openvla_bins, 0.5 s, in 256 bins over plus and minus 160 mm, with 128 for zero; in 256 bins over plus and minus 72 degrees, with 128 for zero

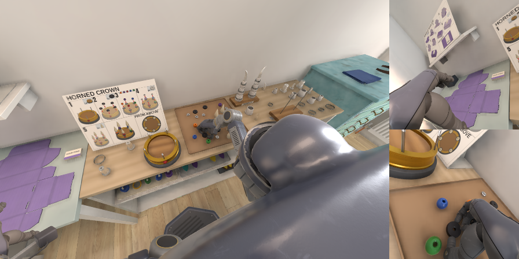R 59 37 778, -7 68 73, -80 -47 37, 19, tips 16 22 107, 17 68 108, 6 44 74, -10 40 66, -21 40 59. L -485 251 353, -46 25 85, 67 73 14, 96, tips 15 12 123, 21 -106 124, 4 -106 125, -13 -107 122, -28 -104 102. Base. Head -37 52. Camera 634, 0 -62 -78

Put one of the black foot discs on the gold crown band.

128 128 128 128 128 128 4 129 133 127 129 124 127 128 128 124 128 128 124 129 129 124 128 128 128 128 128 128 255 128 128 128 128 128 128 128 128 128 128 128 128 128 128 128 128 128 128 128 128
